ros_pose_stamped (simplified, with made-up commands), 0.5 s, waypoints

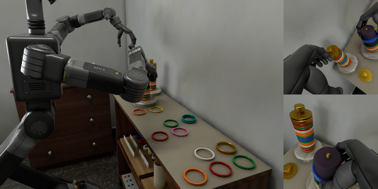R 528 109 162, -7 51 -86, 99 13 0, 64, tips 15 8 124, 21 88 126, 4 86 125, -13 81 122, -27 83 109. L 485 332 332, 0 0 -100, -86 51 0, 67, tips 15 -6 124, 21 -88 125, 4 -88 125, -13 -88 121, -27 -90 108. Base. Camera 119 -982 475, 32 89 -34, 94 -34 -1
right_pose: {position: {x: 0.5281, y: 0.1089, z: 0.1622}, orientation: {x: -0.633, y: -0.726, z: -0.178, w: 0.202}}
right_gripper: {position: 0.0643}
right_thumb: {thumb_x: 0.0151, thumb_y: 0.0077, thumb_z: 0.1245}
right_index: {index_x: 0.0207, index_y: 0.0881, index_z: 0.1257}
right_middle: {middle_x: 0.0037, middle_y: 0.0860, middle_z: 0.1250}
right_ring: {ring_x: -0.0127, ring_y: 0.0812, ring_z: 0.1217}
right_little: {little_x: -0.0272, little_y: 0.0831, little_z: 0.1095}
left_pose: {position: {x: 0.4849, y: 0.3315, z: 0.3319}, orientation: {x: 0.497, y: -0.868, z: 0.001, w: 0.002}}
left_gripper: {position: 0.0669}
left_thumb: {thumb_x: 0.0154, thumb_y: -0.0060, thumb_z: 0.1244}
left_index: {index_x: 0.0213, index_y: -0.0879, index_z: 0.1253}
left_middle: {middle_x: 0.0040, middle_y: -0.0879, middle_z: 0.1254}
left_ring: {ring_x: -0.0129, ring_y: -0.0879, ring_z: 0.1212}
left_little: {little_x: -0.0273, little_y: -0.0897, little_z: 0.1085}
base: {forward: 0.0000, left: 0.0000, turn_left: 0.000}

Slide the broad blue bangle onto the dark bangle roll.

right_pose: {position: {x: 0.5283, y: 0.1096, z: 0.1270}, orientation: {x: -0.624, y: -0.717, z: -0.204, w: 0.234}}
right_gripper: {position: 0.0491}
right_thumb: {thumb_x: 0.0165, thumb_y: 0.0271, thumb_z: 0.1229}
right_index: {index_x: 0.0197, index_y: 0.0771, index_z: 0.1247}
right_middle: {middle_x: 0.0041, middle_y: 0.0800, middle_z: 0.1249}
right_ring: {ring_x: -0.0127, ring_y: 0.0810, ring_z: 0.1217}
left_pose: {position: {x: 0.4851, y: 0.3316, z: 0.3318}, orientation: {x: 0.497, y: -0.868, z: 0.001, w: 0.001}}
left_gripper: {position: 0.0672}
left_thumb: {thumb_x: 0.0154, thumb_y: -0.0062, thumb_z: 0.1244}
left_index: {index_x: 0.0216, index_y: -0.0879, index_z: 0.1253}
left_middle: {middle_x: 0.0040, middle_y: -0.0880, middle_z: 0.1254}
left_ring: {ring_x: -0.0129, ring_y: -0.0881, ring_z: 0.1212}
left_little: {little_x: -0.0272, little_y: -0.0897, little_z: 0.1085}
base: {forward: 0.0000, left: -0.0001, turn_left: 0.000}
